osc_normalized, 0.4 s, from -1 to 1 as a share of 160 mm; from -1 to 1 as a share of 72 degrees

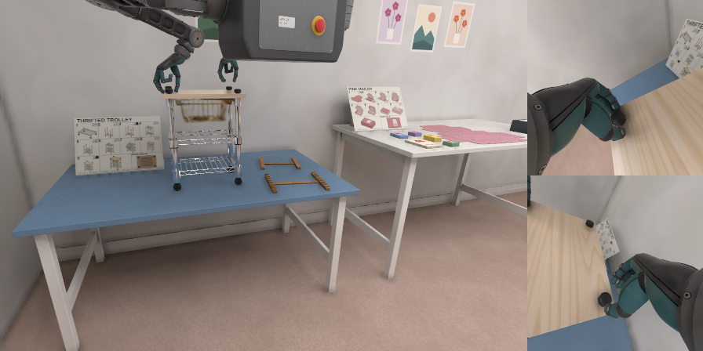R 596 -138 475, 0 -1 -100, 79 61 -1, 41, tips 15 19 124, 24 75 125, 6 75 125, -10 40 66. L 495 178 441, 1 -2 -100, -13 -99 2, 38, tips 15 -21 125, 24 -73 126, 7 -73 126, -10 -40 66. Base. Camera -744 534 529, 78 -52 -34, -54 -84 2

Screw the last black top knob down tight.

[0.000, 0.000, 0.000, 0.000, 0.000, 0.000, 0.14, 0.000, 0.000, 0.000, 0.000, 0.000, 0.000, 0.000, 0.000, 0.000, 0.000, 0.000, 0.000, 0.002, 0.001, 0.005, 0.002, 0.004, 0.128, 0.22, 0.000, 0.000, 0.000, 0.000, 0.000, 0.000, 0.000, 0.000, 0.000, 0.000, 0.000, 0.000, 0.000, 0.000, 0.000]
